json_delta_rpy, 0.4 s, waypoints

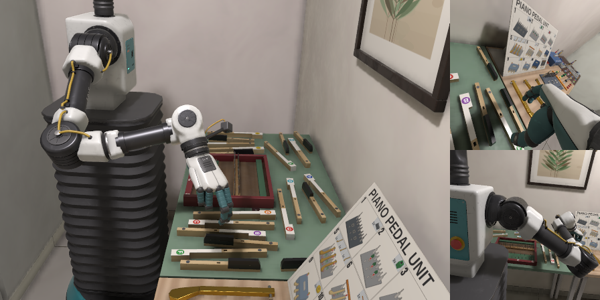R 425 -526 140, 2 -1 -100, 59 -81 2, 71, tips 15 3 124, 24 88 125, 6 92 125, -10 40 66, -21 39 60. Base. Camera 505 -1317 665, -7 91 -42, 100 8 2

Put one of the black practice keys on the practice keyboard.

{"arm": {"position": {"x": -4.8, "y": -11.2, "z": -0.3}, "rotation": {"roll": -0.2, "pitch": 0.1, "yaw": -8.5}, "grip": 0.37, "thumb": {"thumb_x": 0.0, "thumb_y": 17.5, "thumb_z": -0.1}, "index": {"index_x": -0.3, "index_y": -20.5, "index_z": 0.1}, "middle": {"middle_x": 0.0, "middle_y": -20.1, "middle_z": 0.0}, "ring": {"ring_x": 0.0, "ring_y": 0.1, "ring_z": -0.2}, "little": {"little_x": 0.2, "little_y": 0.0, "little_z": -0.1}}}
